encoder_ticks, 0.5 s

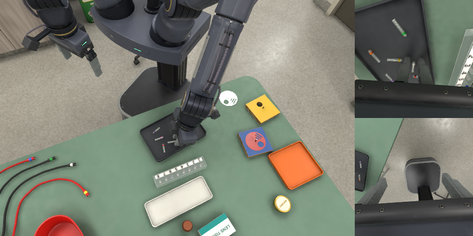R joints -46 44 -7 76 -10 74 44, 437 86 221, 0 0 -100, 0 -100 0, 110. L joints 47 31 15 104 -20 34 -65, 419 405 19, 16 -16 -97, 71 71 0, 15. Torso joints 543. Camera 681 561 753, -40 -24 -88, -54 84 1
1520,2546,1963,2911,1930,2891,2554,110,2580,2397,2222,3233,1816,2433,1305,15,543

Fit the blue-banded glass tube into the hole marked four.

1520,2547,1963,2910,1930,2892,2554,110,2631,2376,2279,3204,1878,2476,1241,20,543
